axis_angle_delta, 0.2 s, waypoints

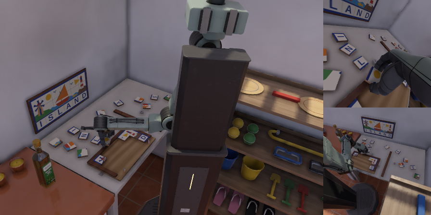R 166 453 75, 1 2 -100, 99 -11 1, 51, tips 20 20 148, 31 91 150, 8 91 150, -13 51 68. Base. Camera -949 225 1145, 81 -6 -59, -1 -100 8

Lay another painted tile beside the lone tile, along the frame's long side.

position: -2.3 -1.5 -1.1; rotation: -0.07 0.03 -1.00 14.5; gripper: 3.6; thumb: 0.1 1.2 -0.2; index: -0.1 -0.7 -0.1; middle: 0.0 -0.7 -0.1; ring: 0.0 -0.1 0.1
base: 0.0 0.0 0.0
